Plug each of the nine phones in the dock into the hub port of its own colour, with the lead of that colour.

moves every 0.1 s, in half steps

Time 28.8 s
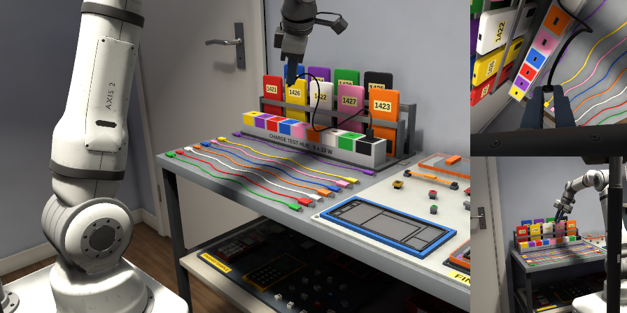C519 R531546507495590543478540411011e462485424

R550452470493474470500
R549452471493474470500
R550454473493474470500
R551458475491474468500
R557470487491474468500
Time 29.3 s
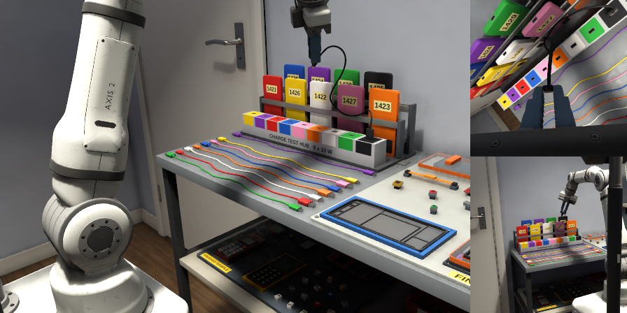C519 R544534499510592537510536407011e463485424

R563482502491474468500
R569494514493476470500
R573498519493476470500
R572498521493474470500
R572498521491474468500
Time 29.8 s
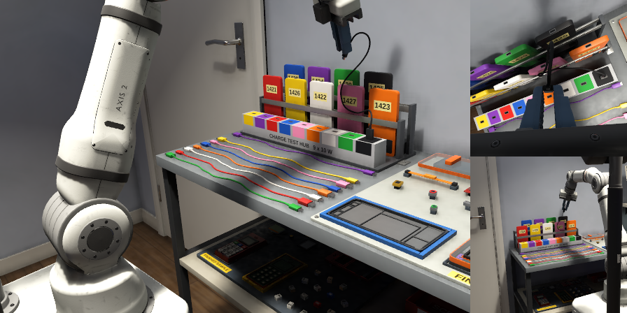C519 R561532502527590534539522410011e470488429

R572500521491474468500
R569502521493476470500
R563512522493478472500
R552522521493480475500
R536530519496486482500
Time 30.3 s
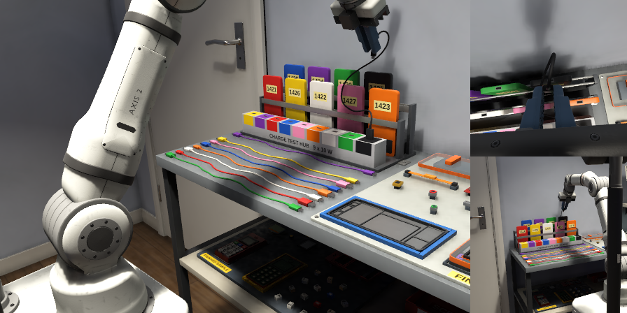C519 R578534508542584535560504420011e478493434

R522530514498492489500
R510520507
R503510502
hold
hold
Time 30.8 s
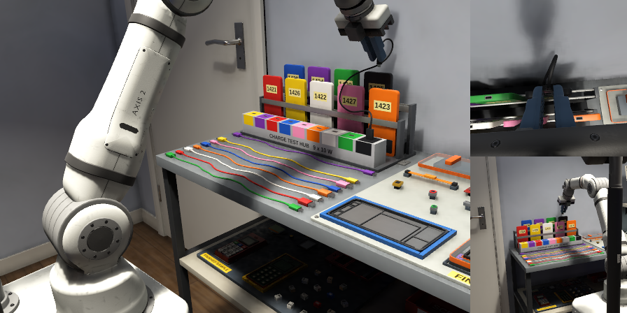C519 R581539510545582536563500422011e479494435

hold
R497506500
R497512500
R497514500
R500510500
R500510500
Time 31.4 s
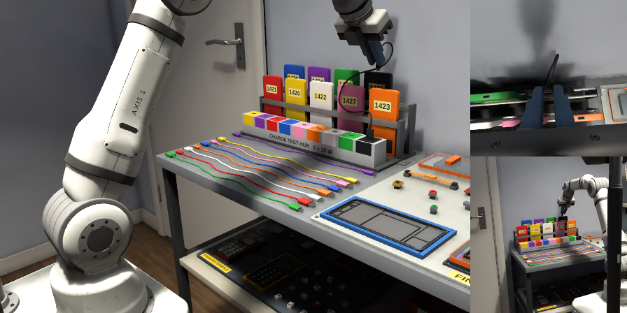C519 R580541510545582536563500422011e479494435

R500510500
R500512500
R500516500
R500522500
R502528501
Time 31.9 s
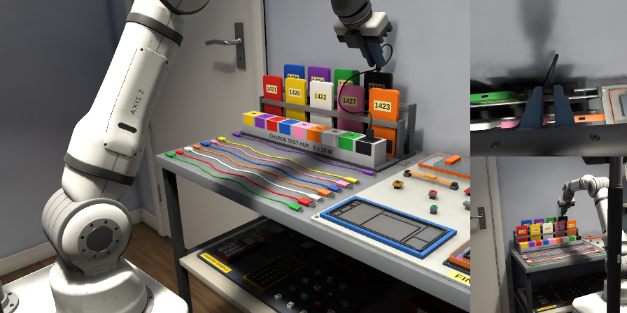C519 R580542510546581537562500422011e478493434

R502534501
R503538502
R503534502
R502528501
R502516501
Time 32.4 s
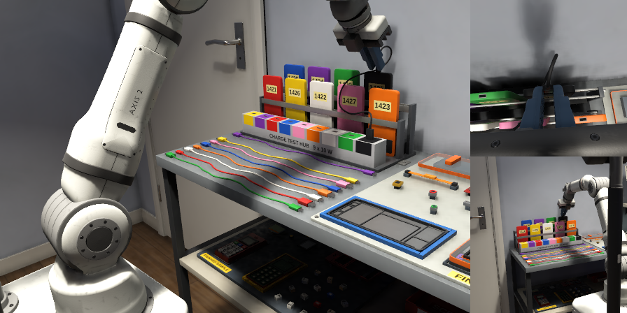C519 R580544510547580537563500422011e478493434

R500504500
R500500500
R500496500
hold
hold
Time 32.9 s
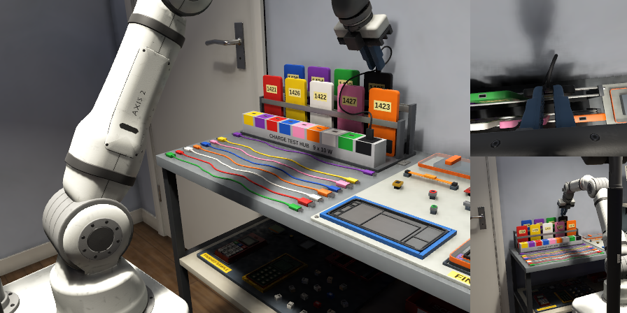C519 R580543510544582535562500422011e479494435

R501496498501498498517
hold
R500496500500500500500
hold
hold
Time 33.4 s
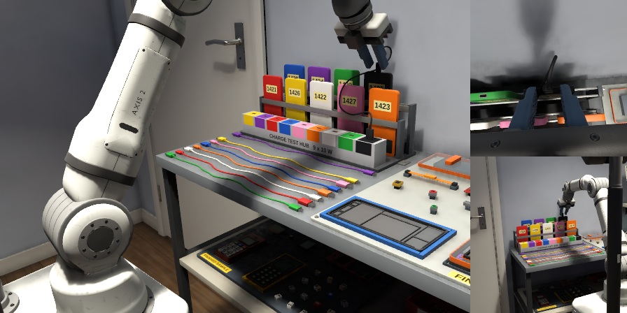C519 R580543510544582536563500422028e479494435

hold
R495490494500500500496
R488478489
R476458479502504504500
R463448475503508510500
